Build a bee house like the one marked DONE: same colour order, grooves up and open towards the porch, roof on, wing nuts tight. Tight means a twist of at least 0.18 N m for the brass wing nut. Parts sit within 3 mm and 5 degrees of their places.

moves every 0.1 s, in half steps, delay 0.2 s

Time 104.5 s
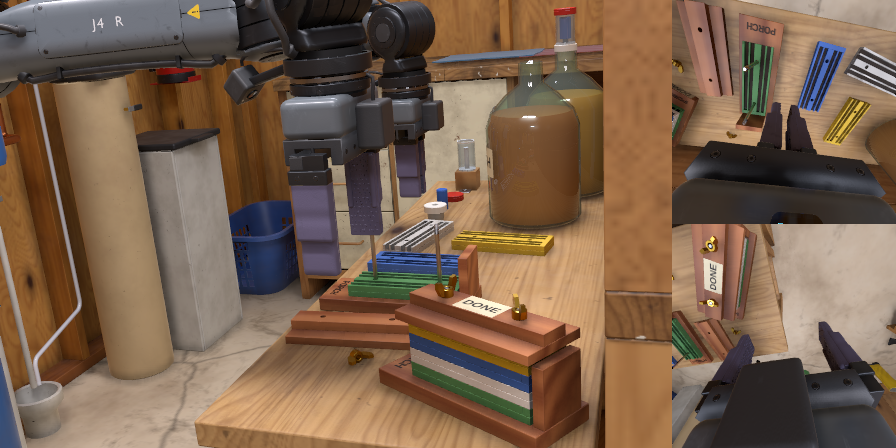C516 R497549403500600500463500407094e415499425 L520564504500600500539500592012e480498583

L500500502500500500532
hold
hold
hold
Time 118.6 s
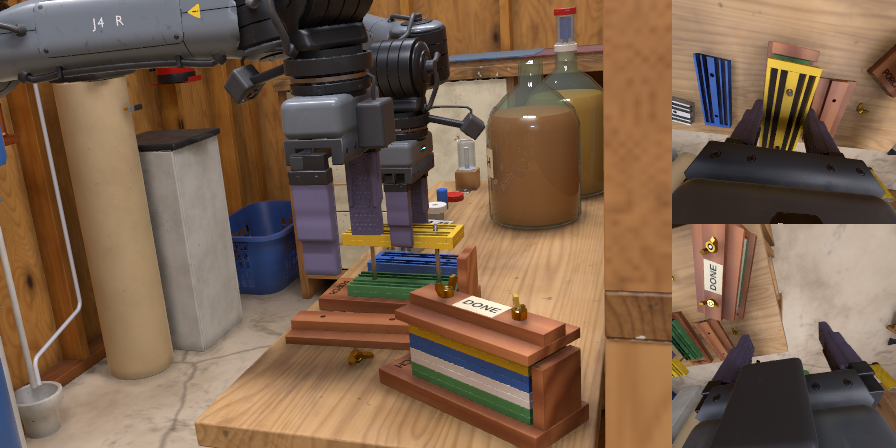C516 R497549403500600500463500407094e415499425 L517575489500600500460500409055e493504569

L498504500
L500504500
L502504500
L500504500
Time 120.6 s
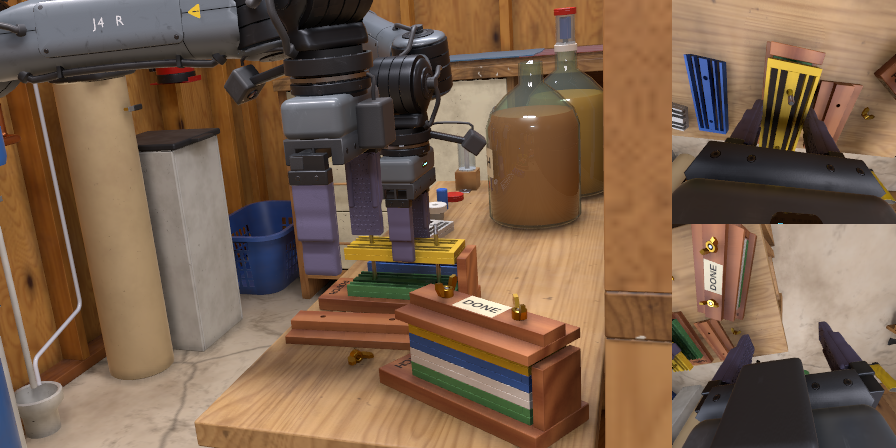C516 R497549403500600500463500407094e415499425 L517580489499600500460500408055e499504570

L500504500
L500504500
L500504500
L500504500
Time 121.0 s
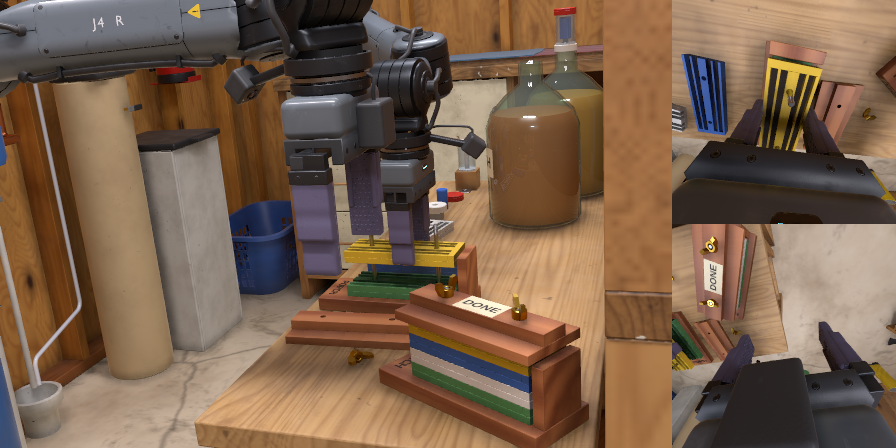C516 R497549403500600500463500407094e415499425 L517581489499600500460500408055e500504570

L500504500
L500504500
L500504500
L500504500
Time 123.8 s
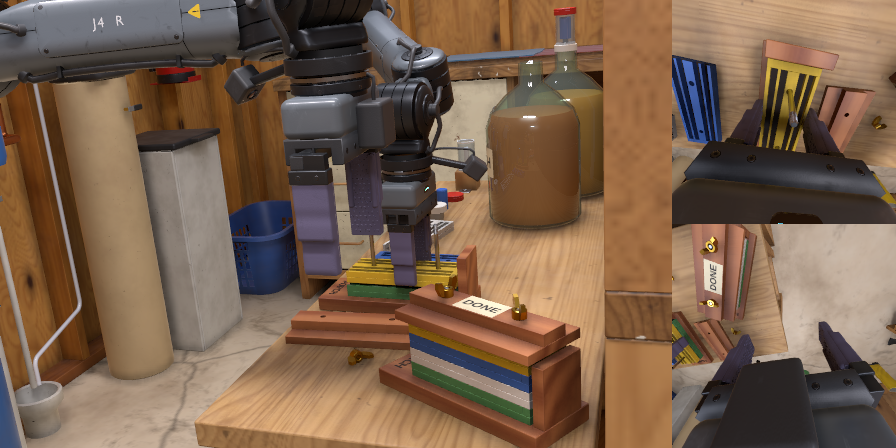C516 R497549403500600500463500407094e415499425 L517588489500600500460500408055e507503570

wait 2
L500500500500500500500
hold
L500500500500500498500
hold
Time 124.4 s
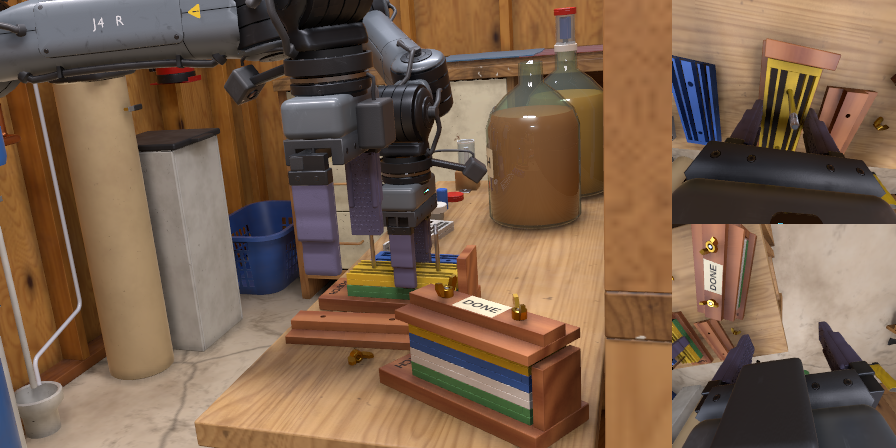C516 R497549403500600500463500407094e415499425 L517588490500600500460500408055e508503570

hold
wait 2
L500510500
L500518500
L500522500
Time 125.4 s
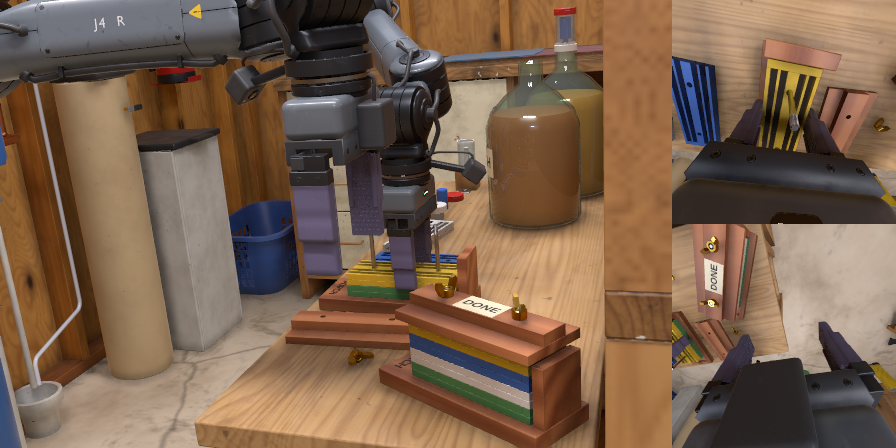C516 R497550403500600500463500407094e415499425 L517589489501600500460500408056e509503570

L498526500
hold
L499514496
hold
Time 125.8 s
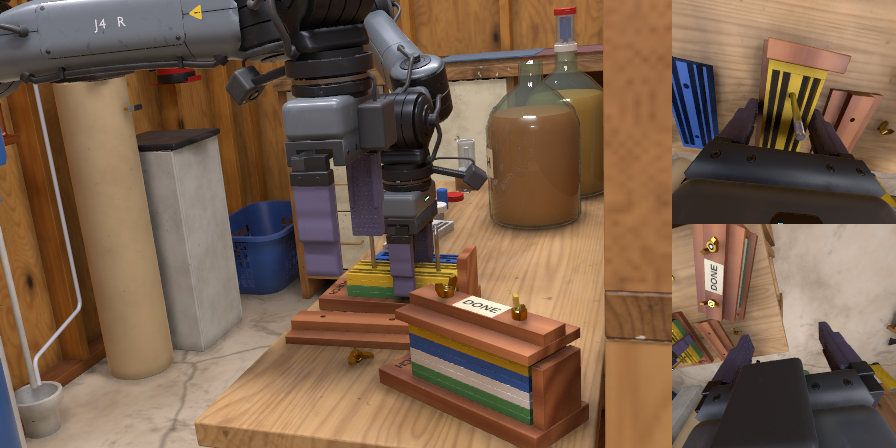C516 R497550403500600500463500407094e415499425 L516592490500600500460500408072e509503570

hold
hold
hold
hold
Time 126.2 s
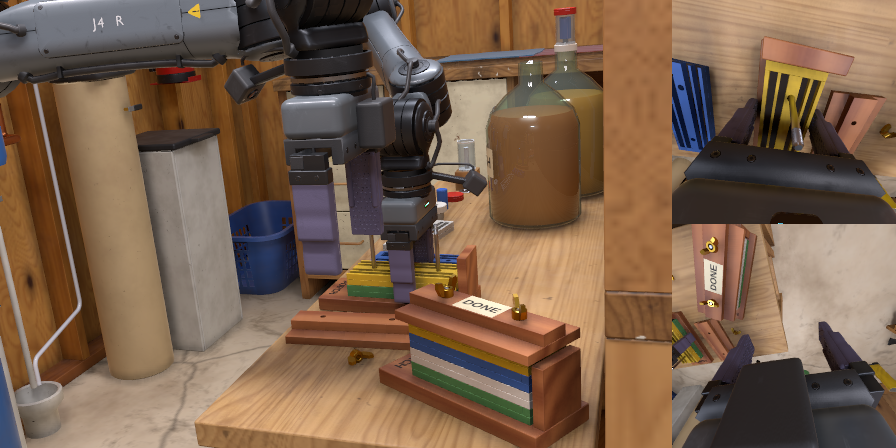C516 R497549403500600500463500407094e415499425 L517593490501600500460500408072e510503570

L500490500
L500480500
L500480502
L500486500
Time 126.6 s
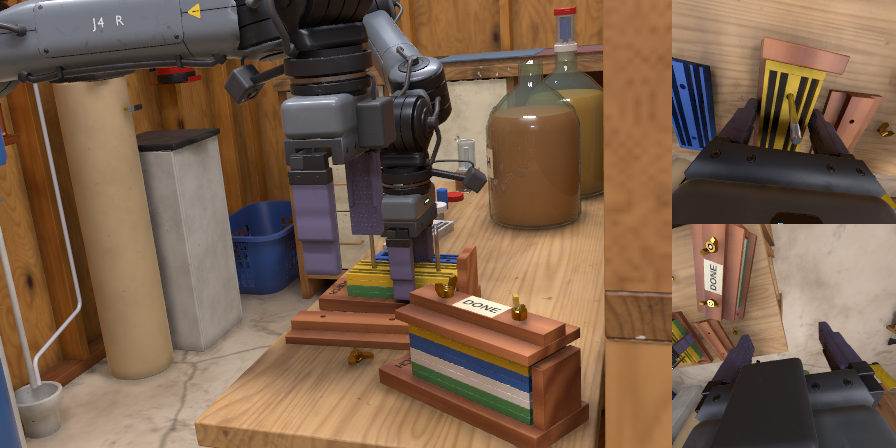C516 R497549403500600500463500407094e415499425 L517591489501600500461500408072e510503570

L500492500
hold
L500500500
L500502500500500500460
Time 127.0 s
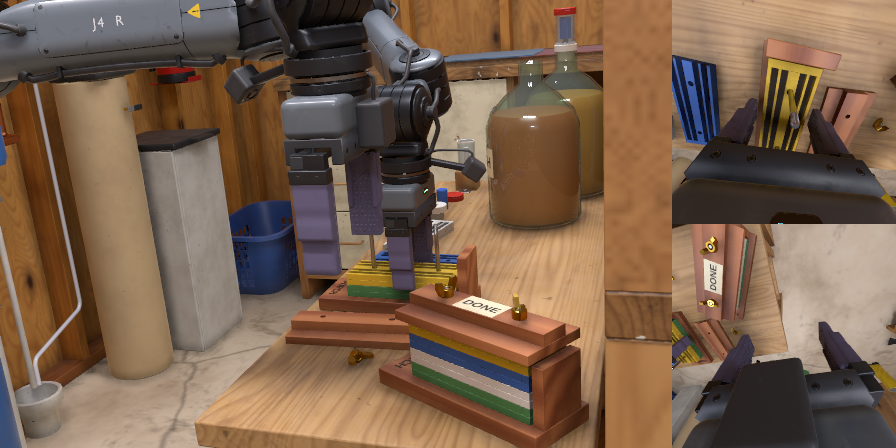C516 R497549403500600500463500407094e415499425 L517588490501600500460500408072e508503571

L500500500500500500460
L500500500500500500460
hold
L500500500500500500460
L500500500500500500460
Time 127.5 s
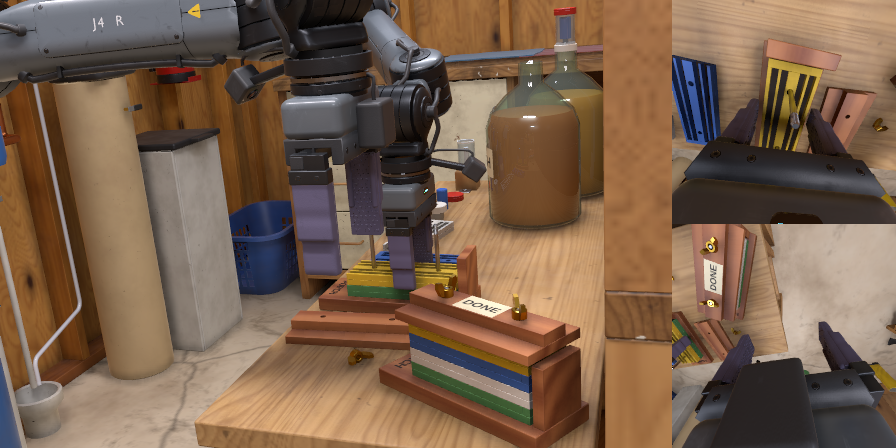C516 R497549403500600500463500407094e415499425 L517588490501600500460500408061e508503571

L500500500500500500490
L500500500500500500490
L500500500500500500490
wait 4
L500492500
L500480500
L500464498
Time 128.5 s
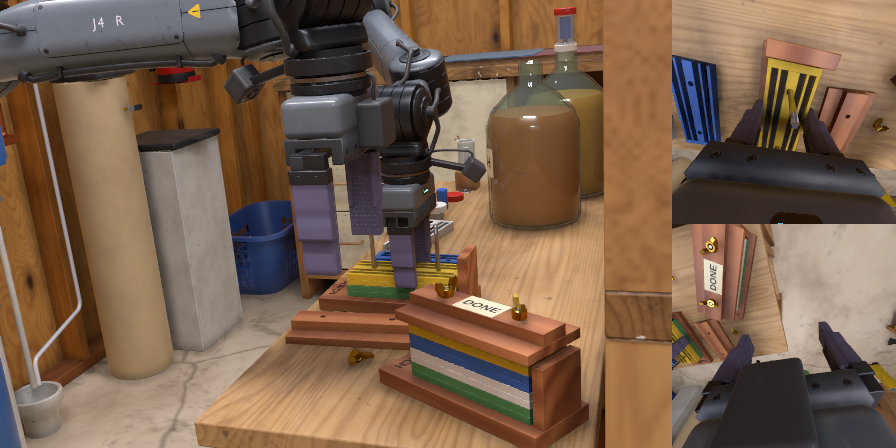C516 R497549403500600500463500407094e415499425 L517588490501600500460500408055e508503571

L500450498
L498444500
L500442500
L500442498
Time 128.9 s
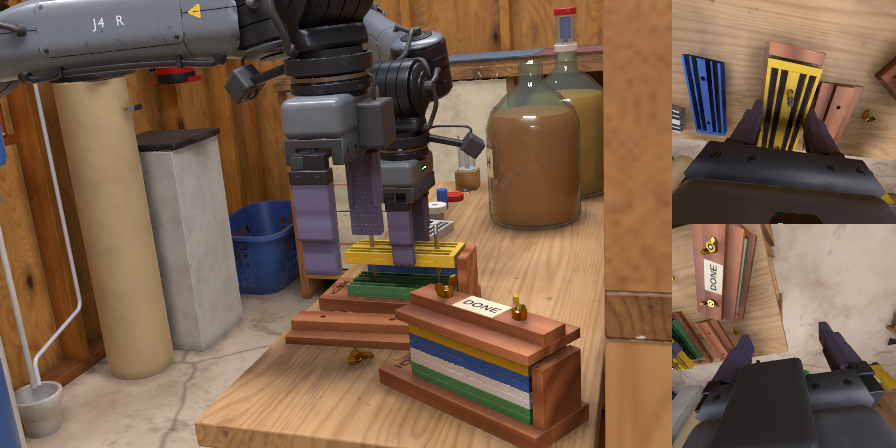C516 R497549403500600500463500407094e415499425 L517579489501600500460500408055e503503571

L500448500
L500462502
L500476502
L500488500
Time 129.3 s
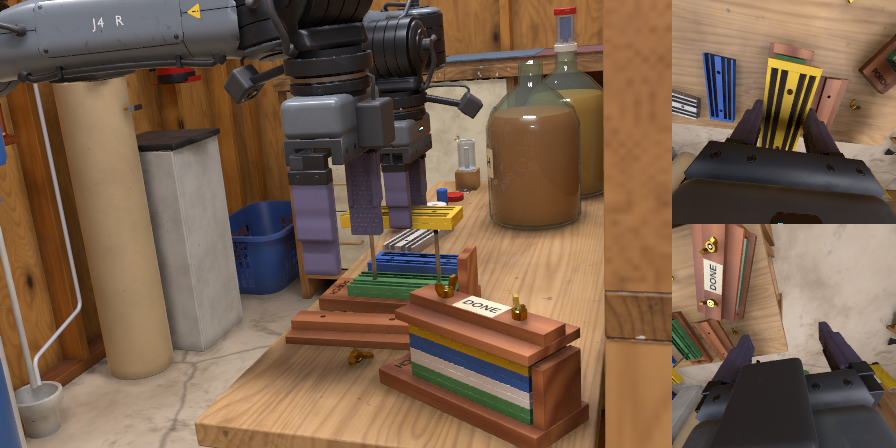C516 R497549403500600500463500407094e415499425 L517568489501600499460500408055e485505566

hold
hold
hold
L510490508
L521482518
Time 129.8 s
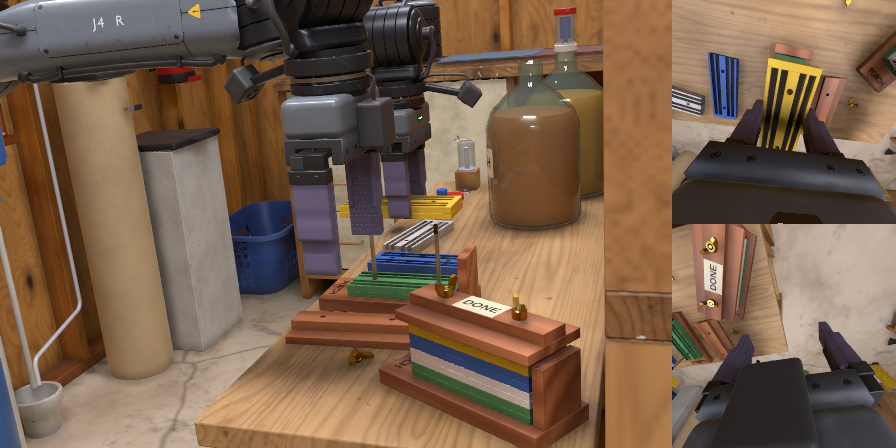C516 R497549403500600500463500407094e415499425 L517565490501600500460500408055e480504564

L535486535500502500500
L551492552
L562496564
L567502567502502500500
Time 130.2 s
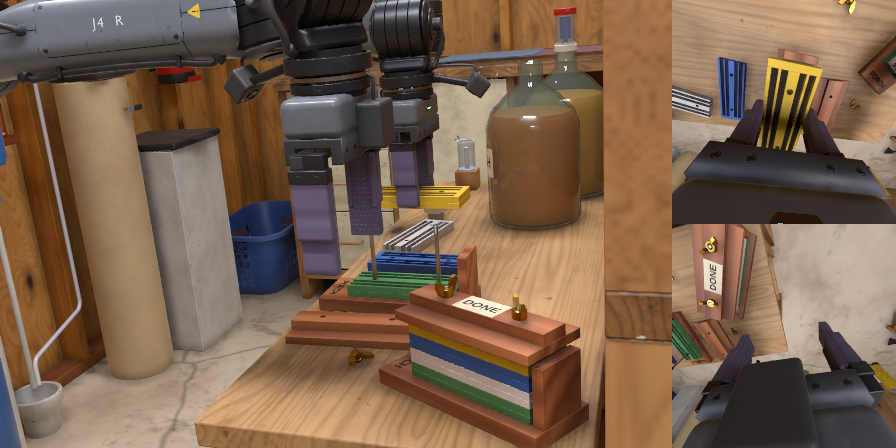C516 R497549403500600500463500407094e415499425 L521562494501600500460500408055e474503561

L568518571
L570534570
L570558570500502500500
L569578568e589502592
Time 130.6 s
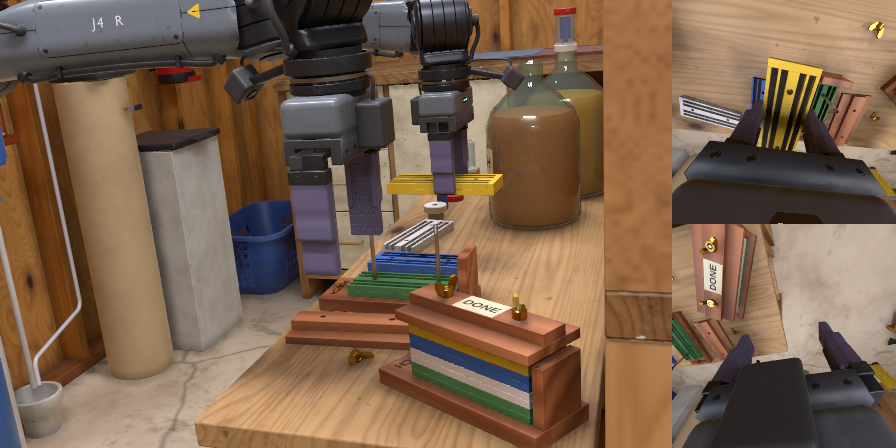C516 R497549403500600500463500407094e415499425 L535564508500600500459500409055e470503556

L570588570e596490603
L567590567e589482584
L554582555e572482555
L540568542500502498500e552488531
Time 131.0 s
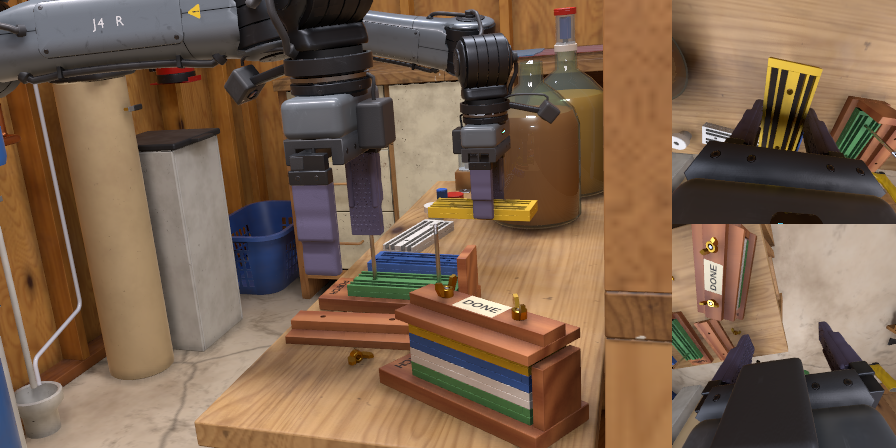C516 R497549403500600500463500407094e415499425 L550580524500600501458500409055e487503572

L522546524
L506526509
L500514502500500500500
L500508498500500500517
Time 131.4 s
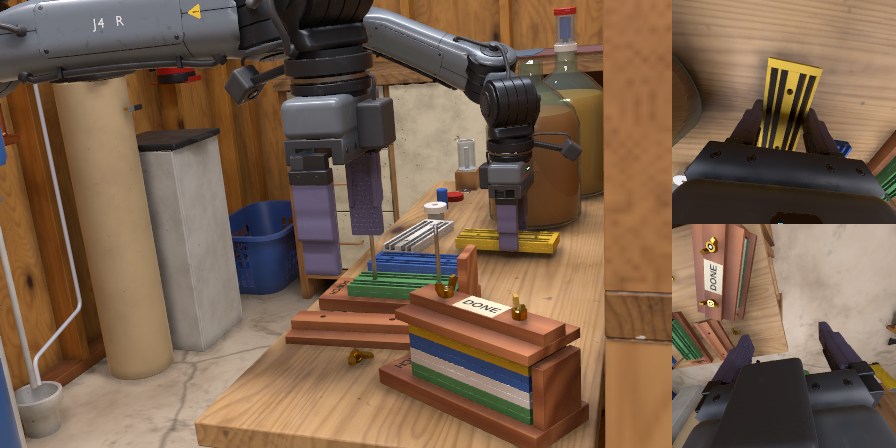C516 R497549403500600500463500407094e415499425 L560595533500600500457500410055e500501580

hold
L498502499
hold
hold
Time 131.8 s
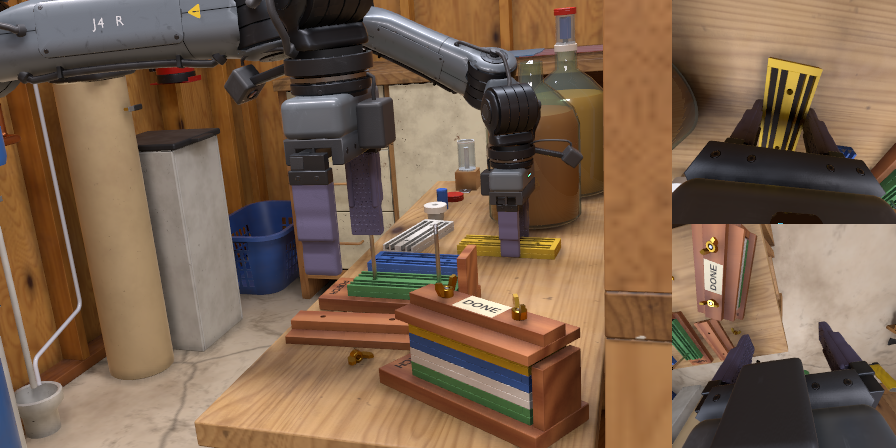C516 R497549403500600500463500407094e415499425 L560597533500600500457500410059e501500580

L500500500
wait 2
R500496500 L500496500
R500486500e500486500 L500486500e500486498
R500478500e501474504 L500478500e500474498
R500480500e501476504 L500480500e501476498
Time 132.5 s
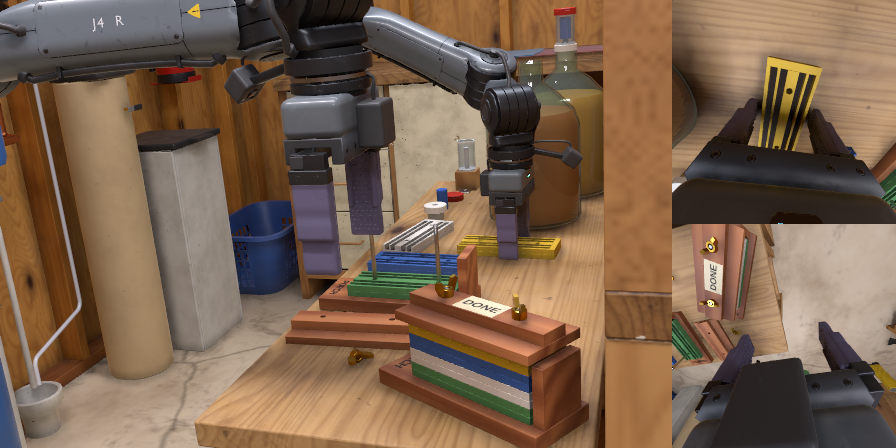C516 R497549403500600500463500407094e415499424 L560597533500600500457500410072e501501580

hold
hold
hold
hold
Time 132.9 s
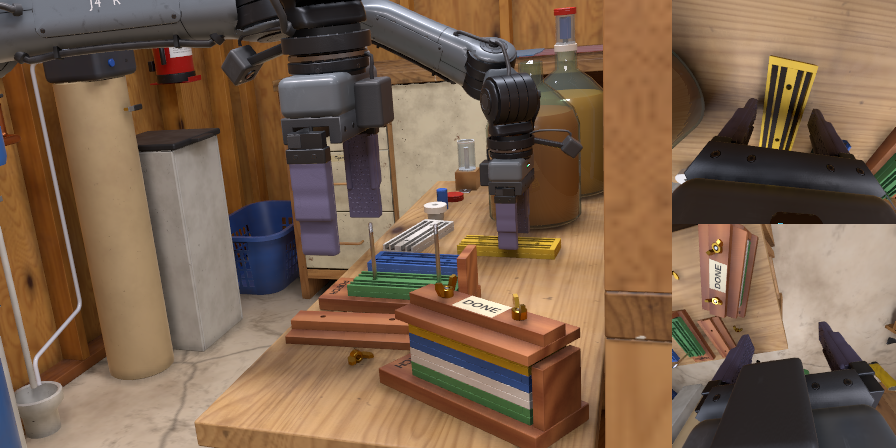C516 R497545403500600500463500407094e415495425 L560593533500600500457500410072e501496580

L488482511500484500500
L472462523500466500500
L447434539498440500500e393500492
L431410555498414500500e351498458
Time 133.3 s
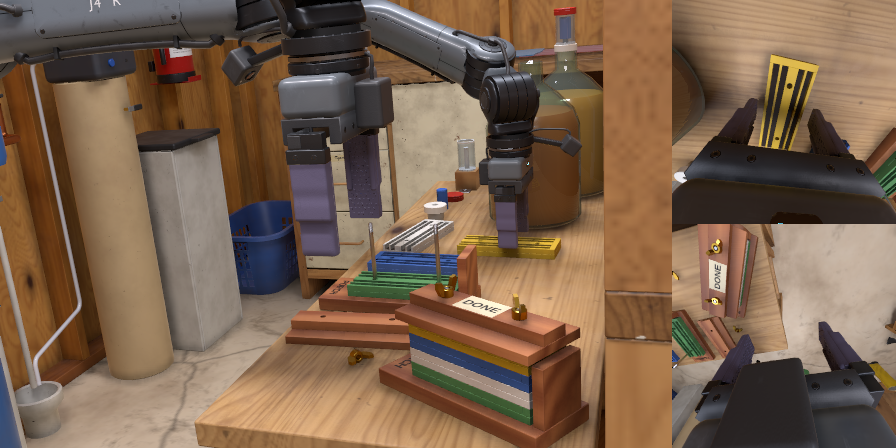C516 R497545403500600500463500407094e415495425 L559592534500600500462500408072e498496580

L418416570500400502500e342490430
L417444575502396501500e357476424
L418496572502398501500e387460471
L421540567502404501500e418456511
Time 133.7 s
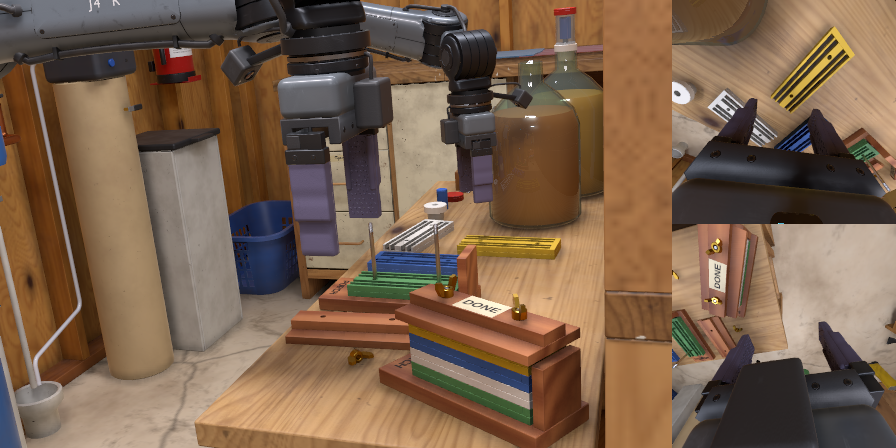C516 R497545403500600500463500407094e415495425 L548577543500600499510499400072e470495572

L442550552502428500500
L464540531502454500500
L485522514502478500500
L495508505
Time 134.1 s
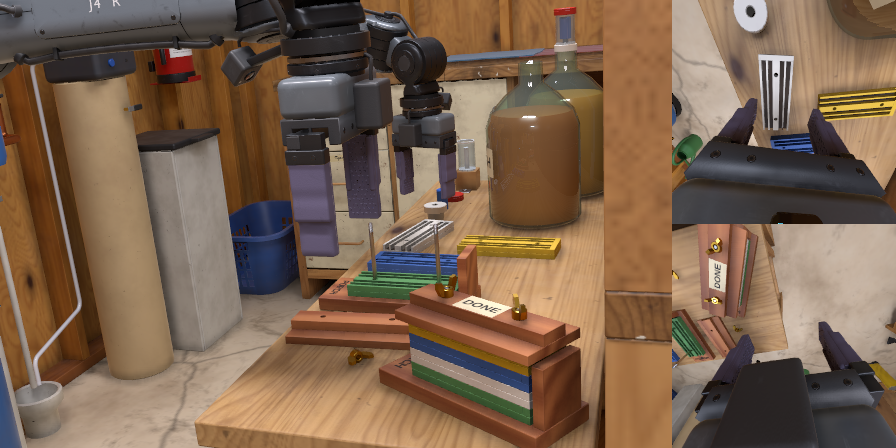C516 R496545403500600500463500407094e415495425 L529579559500600500577500436072e451488570

hold
hold
L501514498
L501532498498500500500
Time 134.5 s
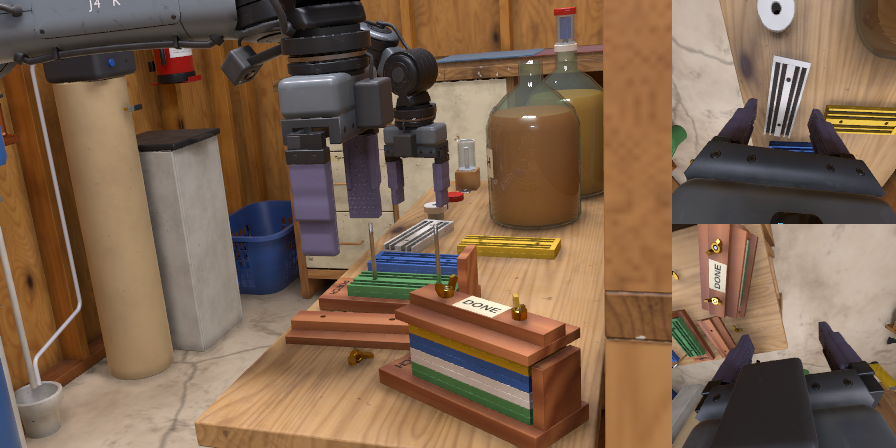C516 R497545403500600500463500407094e415495425 L527582561500600501583500444072e450486571

L500550500
L500562500e525510513
L500548500e520510508
L500526498e511506504
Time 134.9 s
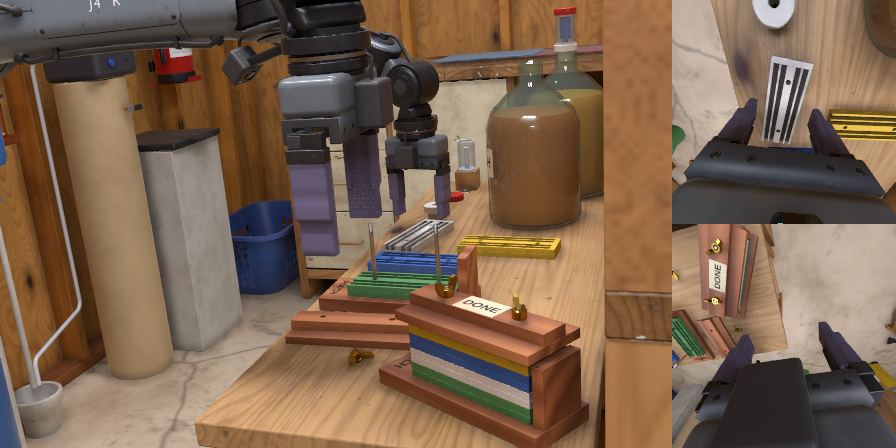C516 R497545403500600500463500407094e415495425 L527589561500600500583500444072e453488573

L500512500e504502501
L500506500500500500460
L500504500500500500460
L500502500500500500460
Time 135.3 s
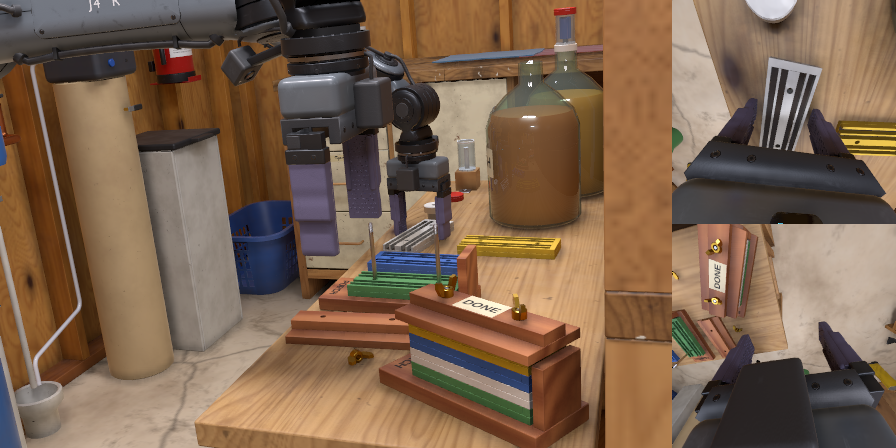C516 R497545403500600500463500407094e415495425 L527596561500600500583500444072e456489574

L500502500
hold
L500500500500500500460
L500500500500500500490
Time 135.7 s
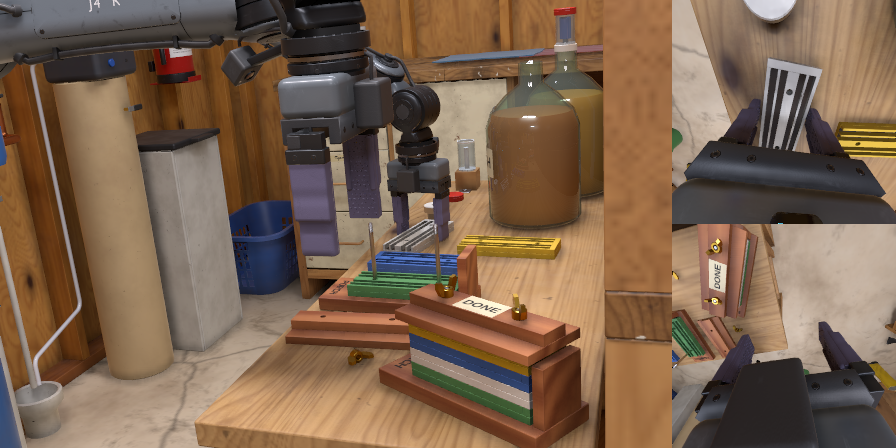C516 R497545403500600500463500407094e415495425 L527597561500600500583500444057e456489574

L500500500500500500490
L500500500500500500490
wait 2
L500486498500502500500
L499468494500506500500
L499440476500518500500
L499416453500534500500e475482508
